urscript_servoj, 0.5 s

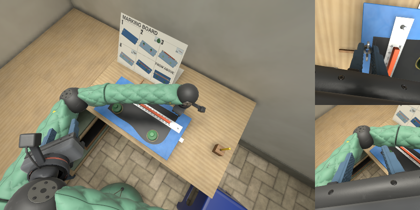R joints 97 12 -65 121 -110 69 47, 519 282 421, 32 76 -57, 92 -38 1, 55. L joints 82 29 -77 83 -99 98 -36, 897 105 86, 0 0 -100, -100 -2 0, 16. Torso joints 542. Camera 647 24 820, 24 25 -94, 67 -74 -2
servoj([1.7011, 0.2066, -1.1372, 2.1135, -1.9146, 1.2087, 0.8261]) # right
rq_move(127) # right
servoj([1.4364, 0.5091, -1.3385, 1.4563, -1.7223, 1.7167, -0.6295]) # left
rq_move(219) # left
set_torso([0.542])

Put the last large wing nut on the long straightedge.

servoj([1.7007, 0.2063, -1.1379, 2.1122, -1.9146, 1.2084, 0.8252]) # right
servoj([1.4077, 0.5262, -1.3331, 1.6337, -1.7133, 1.7329, -0.3402]) # left
rq_move(255) # left
